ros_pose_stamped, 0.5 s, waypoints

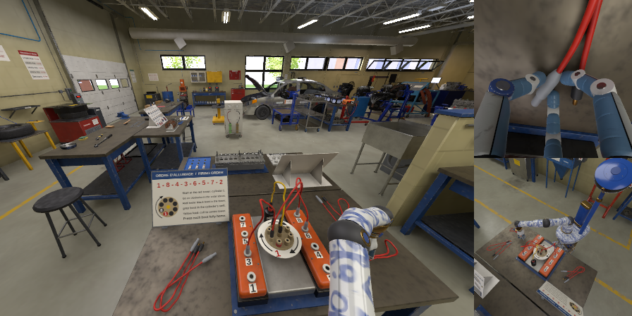R 600 -245 16, -3 7 -100, -100 -4 3, 23, tips 0 -19 147, 17 9 147, -17 10 148. Base. Camera 28 174 752, 86 22 -46, 25 -97 0
pose: {position: {x: 0.6000, y: -0.2447, z: 0.0161}, orientation: {x: -0.721, y: 0.691, z: 0.036, w: 0.017}}
gripper: {position: 0.0226}
thumb: {thumb_x: 0.0000, thumb_y: -0.0190, thumb_z: 0.1473}
index: {index_x: 0.0168, index_y: 0.0091, index_z: 0.1469}
middle: {middle_x: -0.0168, middle_y: 0.0103, middle_z: 0.1476}
base: {forward: 0.0000, left: 0.0000, turn_left: 0.000}

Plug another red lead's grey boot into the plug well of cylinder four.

pose: {position: {x: 0.6004, y: -0.2433, z: 0.0130}, orientation: {x: -0.721, y: 0.692, z: 0.038, w: 0.018}}
gripper: {position: 0.0048}
thumb: {thumb_x: 0.0000, thumb_y: 0.0067, thumb_z: 0.1316}
index: {index_x: -0.0100, index_y: -0.0076, index_z: 0.1271}
middle: {middle_x: 0.0101, middle_y: -0.0078, middle_z: 0.1278}
